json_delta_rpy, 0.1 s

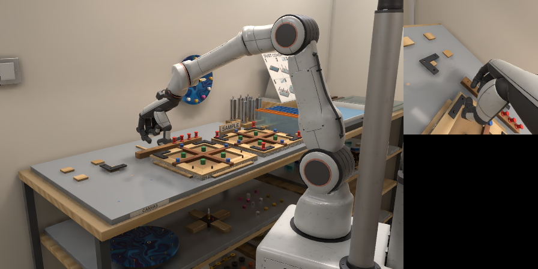R 687 -84 917, -1 0 -100, 99 -11 -1, 16, tips 24 40 155, 25 93 157, 9 61 105, -14 57 94, -30 55 85. Base. Camera -116 979 1312, 48 -84 -26, -87 -49 -1

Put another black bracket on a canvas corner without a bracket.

{"arm": {"position": {"x": 6.9, "y": 13.6, "z": -1.2}, "rotation": {"roll": -0.1, "pitch": -0.1, "yaw": 6.3}}}
